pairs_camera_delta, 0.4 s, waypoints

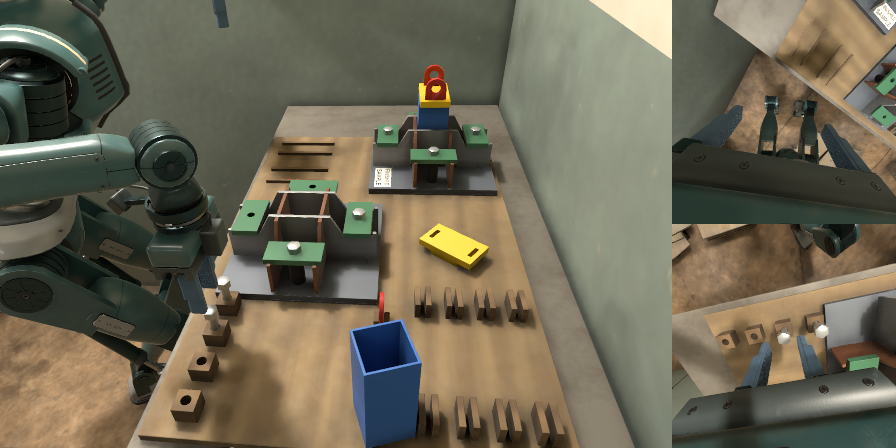R -177 91 630, 4 80 60, 9 -60 80, 36. L -236 -428 961, 5 80 60, 26 57 -78, 110. Base. Camera 549, -5 -80 -60

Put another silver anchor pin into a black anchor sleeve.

R: position x=+2 y=+19 z=+15 rotation rx=+0.0 ry=+0.5 rz=+0.3 | L: position x=+0 y=+0 z=+0 | base forward=+0 left=+0 turn_left=+0.0
